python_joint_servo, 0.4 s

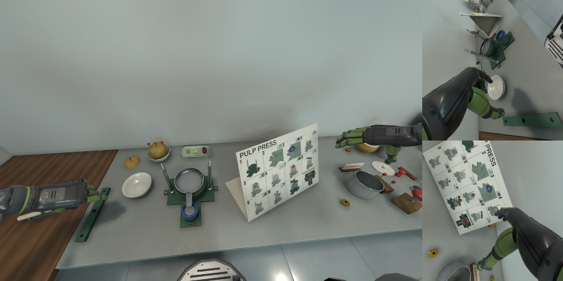R joints 117 100 -104 90 108 -71 -66, 389 -559 260, 21 -22 -95, 66 75 -2, 96, tips 15 -20 119, 21 114 119, 4 114 121, -12 114 117, -28 112 97. L joints 28 109 -54 122 135 -31 -95, 337 375 163, 33 9 -94, -26 97 0, 49, tips 15 -3 124, 15 -90 125, 6 -43 74, -10 -40 66, -22 -39 59. Torso joints 452. Base. Camera 103 -8 627, 73 -6 -68, -8 -100 0
right.servo_j([2.037, 1.744, -1.808, 1.571, 1.894, -1.233, -1.147])
right.gripper.move(0.096)
right.move_thumb(0.015, -0.020, 0.119)
right.move_index(0.021, 0.114, 0.119)
right.move_middle(0.004, 0.114, 0.121)
right.move_ring(-0.012, 0.114, 0.117)
right.move_little(-0.028, 0.112, 0.097)
left.servo_j([0.488, 1.897, -0.937, 2.121, 2.359, -0.550, -1.657])
left.gripper.move(0.049)
left.move_thumb(0.015, -0.003, 0.124)
left.move_index(0.015, -0.090, 0.125)
left.move_middle(0.006, -0.043, 0.074)
left.move_ring(-0.010, -0.040, 0.066)
left.move_little(-0.022, -0.039, 0.059)
torso.move(0.452)
base.move(0.000, 0.000, 0.000)

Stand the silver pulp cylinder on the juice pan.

right.servo_j([1.970, 1.738, -1.828, 1.328, 1.882, -1.106, -1.182])
right.move_index(0.021, 0.113, 0.120)
right.move_middle(0.004, 0.115, 0.120)
right.move_little(-0.028, 0.113, 0.097)
left.servo_j([0.487, 1.897, -0.936, 2.121, 2.359, -0.550, -1.656])
left.move_little(-0.021, -0.039, 0.059)
